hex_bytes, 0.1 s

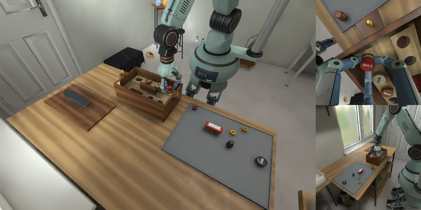R 59 459 561, 11 99 0, -99 11 3, 33, tips 0 -26 146, 20 12 146, -21 12 146. Base. Camera 561, 1 72 69, 100 -1 0

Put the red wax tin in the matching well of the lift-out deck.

80180481D800800800DF6800800800800800800800800800800800800
